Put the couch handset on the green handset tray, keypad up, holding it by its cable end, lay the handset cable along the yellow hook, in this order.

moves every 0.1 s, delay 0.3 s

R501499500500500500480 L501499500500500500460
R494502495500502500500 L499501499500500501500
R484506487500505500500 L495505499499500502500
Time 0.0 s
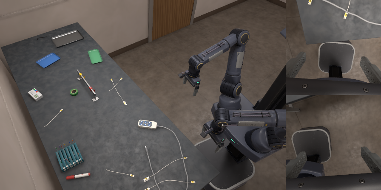C549 R579757486500600500458500591110e646679522 L592755387500600500459500591110e668679374

R474511480500508500500 L490509498498500503500
R467514475500510501500 L486510498498500505500
R464515473500511501500 L486511497498500506500
R463516472500511501500 L486511497498500505500
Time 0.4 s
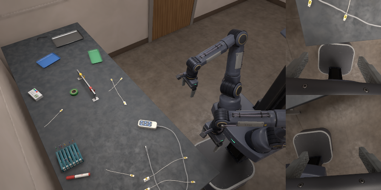C549 R574759482501600500463500593094e642678519 L590757387498600499458500591093e667680374

R464517472500511501500 L486510498498500505500
R464518473500511501500 L485510498497500506500
R464520474499511501500 L487510498497500505500
R464522473499511501500 L487510498498500505500
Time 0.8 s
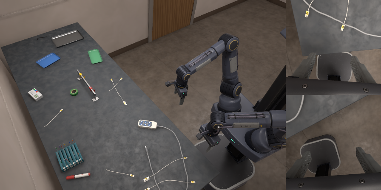C549 R558766471501600501479500598090e625678505 L584762386491600496458500591070e663681375

R465522474500510500500 L487509497498500505500
R466523474500510501500 L488509497498500505500
R466524474500510501500 L488509498498500505500
R467523476500509501500 L489509499498500504500
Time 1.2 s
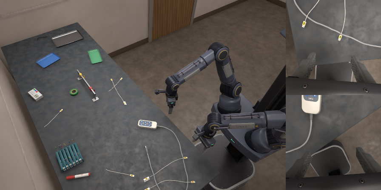C549 R543775459501600500495500600090e609683491 L577766385484598493459500591070e660682376

R470522478499509501500 L489508499498500504500
R475519481499508501500 L491506498499500504500
R485511488500505501500 L495504499
R494504495
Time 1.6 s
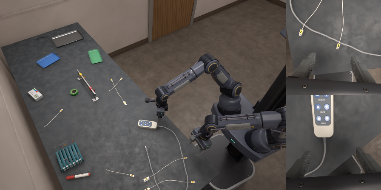C549 R528786449500600501509499600090e595694479 L572771384477597490459500591070e657683377

hold
hold
hold
hold
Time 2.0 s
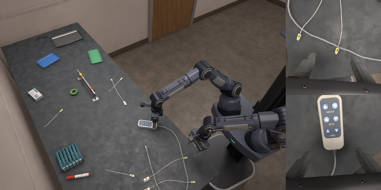C549 R522791444500600501515499599090e589701473 L569772384475596489459500591070e655684377

hold
R502498500 L502499500
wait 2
R501499500 L501499500
hold
R501499500500500500488 L501502500500501499460
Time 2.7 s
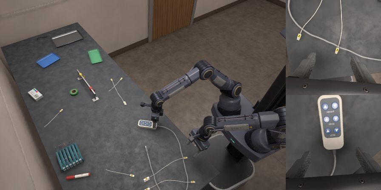C549 R522790444500600501515500599090e589701473 L569772384475596489459500591070e655684377

L500514502501503496460
R501502500 L499527504502506493460
R500512500 L498537505503508490500
R500523501 L499543506503509488464
R500529501 L499545506504509488500
R500529501499500500500 L499542506504508489500
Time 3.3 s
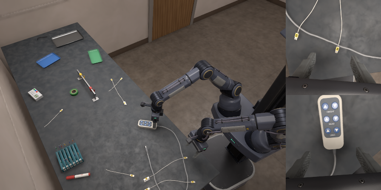C549 R522790444500600501515500599090e589701473 L569778384480598491463501593063e650686377

R500524500 L500537504503506493500
R500517500 L500530502502503497500
R501508501 L501522500
L501515500
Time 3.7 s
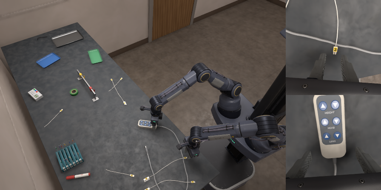C549 R521800444500600500515500599088e585705472 L568795386495600498474501597030e636697375

hold
L501501500
hold
hold
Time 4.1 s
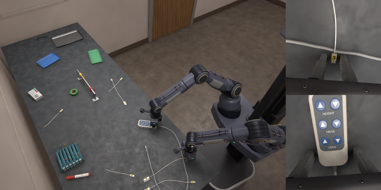C549 R521807445500600500515500599078e584708471 L568808387500600500478500598027e631703374

R501499500500500500460 L501501500500500500481
R501499500500500500460
R501499500500500500460
hold
R501499500500500500460
R501499500500500500460
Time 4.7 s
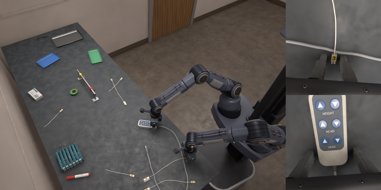C549 R521807445500600500515500599075e584708471 L568808387500600500478500598025e631703374

R501499500500500500490
R501499500500500500490
R501499500500500500490
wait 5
L501494500
L501487500
L501484500
R504499499 L501486500
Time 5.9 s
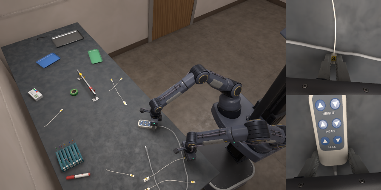C549 R521807445500600500515500599054e584708471 L568808387500600500478500598010e631703374

R515496497 L501491500
R527494495
R536495493
R540497492
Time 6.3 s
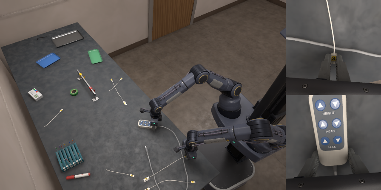C549 R521807445500600500515500599054e584707471 L568803387500600500478500598010e633701374

R534498494
R527498495
R516499497
hold
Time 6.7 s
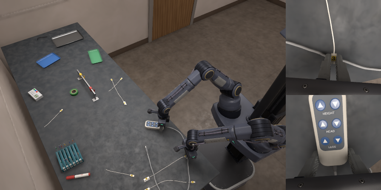C549 R535805442500600500515500599054e591699471 L568801387500600500478500598010e633700374

hold
hold
L501506500
L501513500
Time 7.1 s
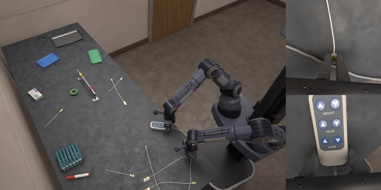C549 R542805441500600500515500599054e594696471 L568802387500600500478500598010e633701374

L501514500
L501510500
L501505500
hold
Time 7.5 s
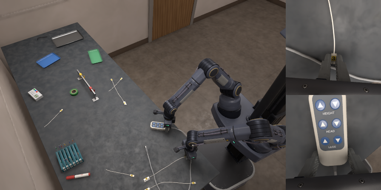C549 R542805441500600500515500599054e594696471 L568804387500600500478500598010e632702374

hold
hold
L501499500500500500512
hold
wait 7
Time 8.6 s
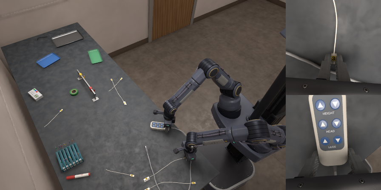C549 R542805441500600500515500599054e594696471 L568807387500600500478500598010e631703374

hold
hold
hold
L502487498
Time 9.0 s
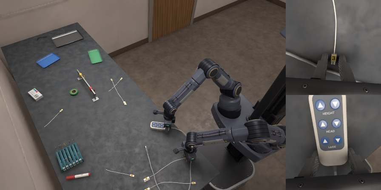C549 R542805441500600500515500599054e594696471 L568807387500600500478500598022e631703374

L503475492
R502498500 L508477477500499501500
L512489461
L515497452500498500500
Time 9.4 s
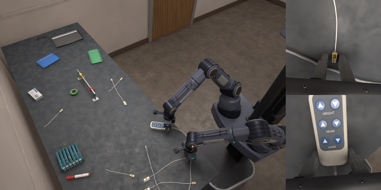C549 R542805441500600500515500599054e594696471 L568804386500600500478500598022e632702374

L515499452
L515499452500498500500
L513501456
L507509464500499500500
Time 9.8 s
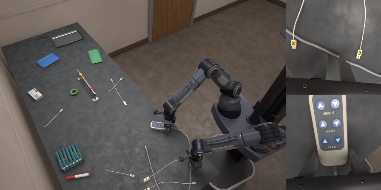C549 R542805440500600500515500599054e594696471 L573799370499600500476500597022e639698367

L501516476500499500500
L497518487
L496515495
L498508499499500500500
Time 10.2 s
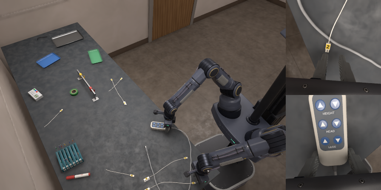C549 R543805440500600500515500599054e594696471 L577802353499600501474499597022e643699359

hold
hold
hold
hold
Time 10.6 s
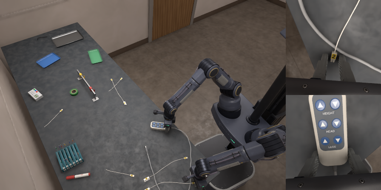C549 R542805440500600500515500599054e594696471 L575807350500600500474500597022e640704357

L501499501500500500486
hold
hold
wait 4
L501500500500500500497
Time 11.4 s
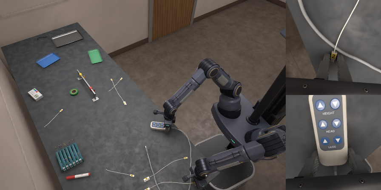C549 R542805440500600500515500599054e594696471 L575807350500600500474500597010e640704358

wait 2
L500492501
L499484502500502500500
L498483504500507500500
R502499500500499500500 L497487505500510500500
R507499495500492500500 L498492504500507500500
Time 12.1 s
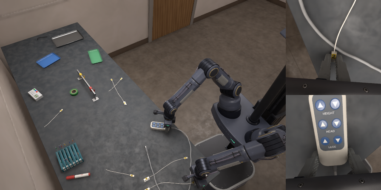C549 R542805440500600500515500599054e594696471 L575805350500600500474500597010e640703358

R513499490500485501500
R517498487500483501500
R517499487500482500500
R517499487500482500500
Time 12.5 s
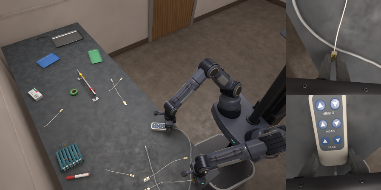C549 R544805439501600500507500600054e595696471 L574801352500600500484500599010e641702358

R517499488500482500500 L501500501
R517499487500482500500
R517499488500482500500
R517499487499482500500
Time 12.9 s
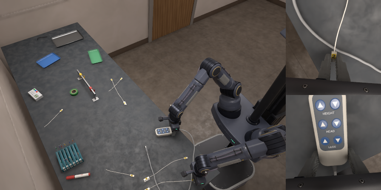C549 R550805434500600500484500599054e597694471 L574801352500600500484500599010e641702358

R515499488499484500500
R510499493500490500500 Le500503496
hold
hold
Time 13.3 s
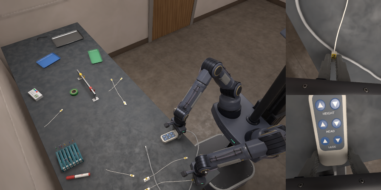C549 R558805428500600499455501589054e598693470 L574801352500600500484500599010e641702358

hold
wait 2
R502499497500505501500
R504499494500511501500
R505499492500513500500
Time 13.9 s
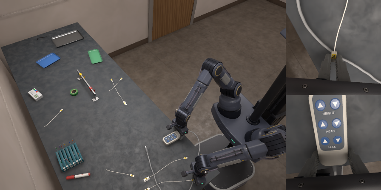C549 R560805426501600500450501586054e598693470 L574801352500600500484500599010e642702357

R505499492500513500500
R505499492500513500500
R504498493499512500500 L501500501
R503498496499508500500 L499507502
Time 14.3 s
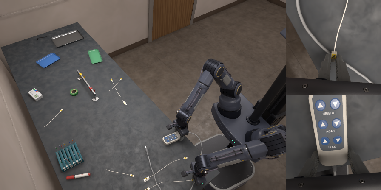C549 R561805424500600500461500592054e599693467 L574801352500600500484500599010e641702357

R501499499 L497514503
L496514503
L497511503
hold
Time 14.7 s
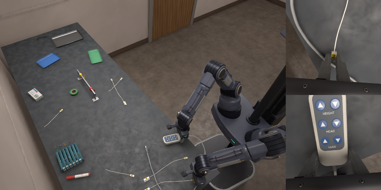C549 R562805421500600499477501597054e601693464 L574802352500600500484500599010e641703357

L501501501
hold
hold
L500499500500500500511
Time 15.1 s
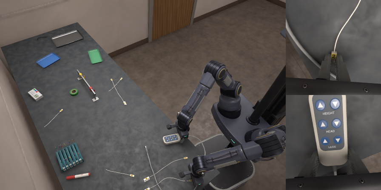C549 R562805421500600499477501597054e601693464 L572807353500600500484500599010e638705358

hold
L501499501
hold
hold
hold
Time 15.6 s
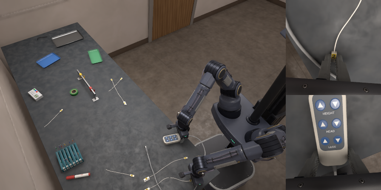C549 R562805421500600499477501597054e601693464 L572807353500600500484500599010e638705357

hold
hold
hold
hold
L501497501500501500512
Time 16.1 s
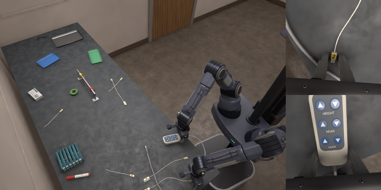C549 R562805421500600499477501597054e601693464 L572807353500600500484500599021e638705357

L502488503500504500500
L504479505500509500500
L508477510500520500500
L511481514500529500500
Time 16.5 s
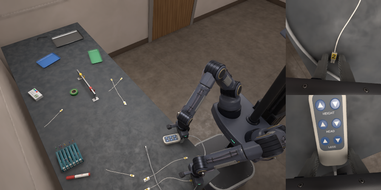C549 R562805421500600499477501597054e601693464 L572807353500600500485500599021e638705357

L513486516500532500500
L513490517500533500500
L513493518500533500500
L514495519500533500500
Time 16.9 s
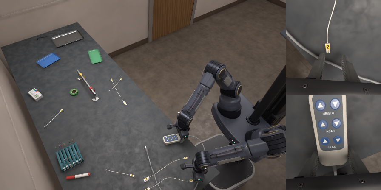C549 R562805421500600499477501597054e601693464 L575799357500600500512500599033e643700358

L515497518500533500500
L515500518500533500500
L514500519500533500500
L514500520500534500500
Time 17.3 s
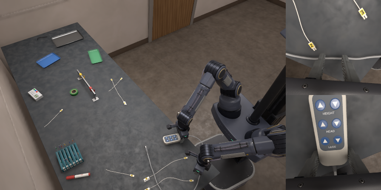C549 R562805421500600499477501597054e601693464 L581795364500600500558500582033e648697357

L514500519500533500500
L515500518500532500500
L515500519500532499500
L515501519500533499500
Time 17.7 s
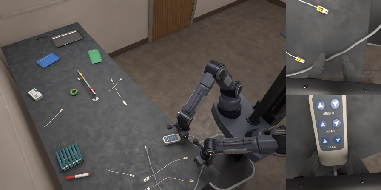C549 R562805421500600499477501597054e601693464 L587796372500600500590500544033e651695356

L514501519501533500500
L513500518501531500500
L509499511500519500500
L504499504500507500500
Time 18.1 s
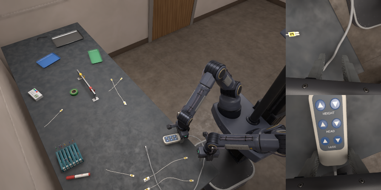C549 R562805421500600499477501597054e601693464 L593796380501600500600499496033e653695355

hold
hold
L501509501500500500492
L500518501500501500500
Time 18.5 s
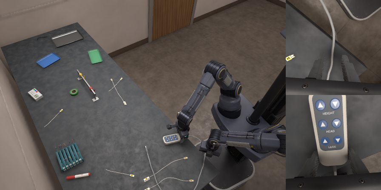C549 R562805421500600499477501597054e601693464 L596796385500600500594500466033e654695354

L500522501e487512495
L500520501500501501500
L500516501499502501500
L501511501
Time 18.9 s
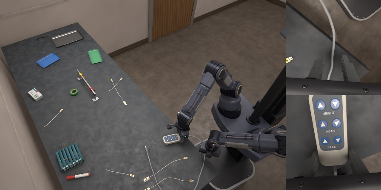C549 R562805421500600499477501597054e601693464 L596800385501600501594500466033e652696354

L501505501
hold
hold
L500500500500500500476
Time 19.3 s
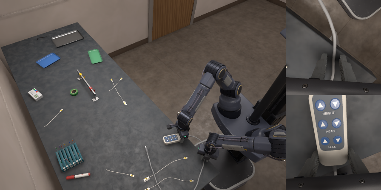C549 R562805421500600499477501597054e601693464 L596807385500600500593500464025e648700353

hold
hold
hold
hold
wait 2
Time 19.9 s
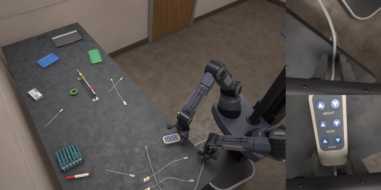C549 R562805421500600499477501597054e601693464 L596808385500600500593500464016e648700353

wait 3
R501486501 L500485500
R501472502500502500500 L498469499
R501465504499508500500 L495462499499499500500
R500465507499514500500 L491463498498499500500
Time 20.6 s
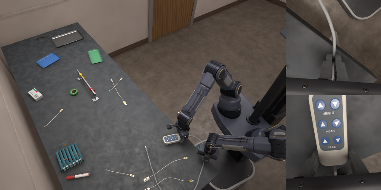C549 R562805421501600500477501597054e601693464 L596807385500600500593500464006e648700353

R498462510499518499500 L486462496497499501500
R498458512498519499500 L483459494
R499460512498519499500 L483460495498500500500
R499464510499519498500 L483464495497499500500
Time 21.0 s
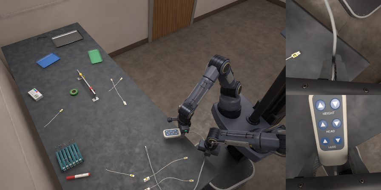C549 R562790423501600499491502600054e606687469 L592791384500600498594500465006e654695355

R498466508499519498500 L482466495497499501500
R498467507498518498500 L482467494497499501500
R499467506498518498500 L481466493496499501500
R500467505498519498500 L479465493496499501500
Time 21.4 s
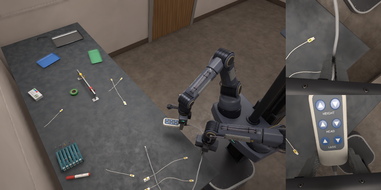C549 R561774428502600496520504598054e613682477 L585775382499600494594499466006e655692357

R499468504498519498500 L479466493496499501500
R499468503498518497500 L479467493496499501500
R499468502498518497500 L478467493496499501500
R500469502499518497500 L479468493497499501500
